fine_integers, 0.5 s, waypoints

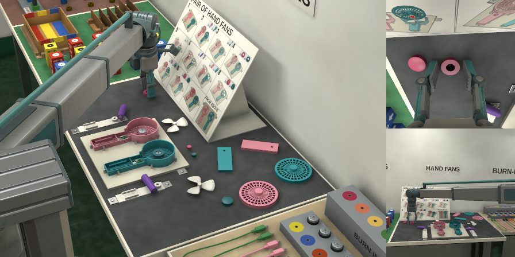R 795 -616 18, 0 0 -100, -100 0 0, 42. Camera -844 -40 1084, 75 -33 -58, -41 -91 -1
79493,-61608,1757,-22185,22232,7,4179

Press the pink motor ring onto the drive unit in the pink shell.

79491,-61614,1694,-22187,22230,9,1875
